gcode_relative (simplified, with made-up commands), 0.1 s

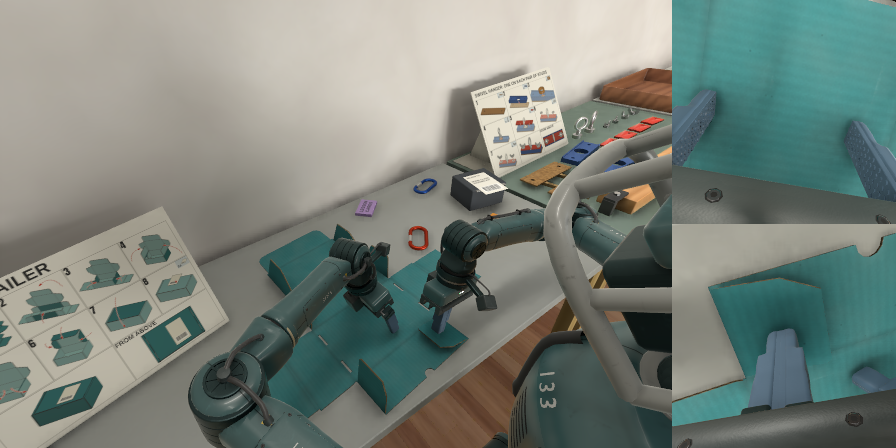R 352 -78 25, 0 21 -98, -1 98 21, 0. L 469 -9 17, 0 -28 -96, -100 0 0, 100. Base. Camera 81 313 633, 69 -43 -59, -59 -80 -10

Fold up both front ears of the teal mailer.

T1 G91 G1 X0.1 Y-5.3 Z7.9 A0.0 B0.0 C0.0 S1.5
T2 G91 G1 X0.0 Y0.0 Z0.0 A0.0 B0.0 C0.0 S100.3
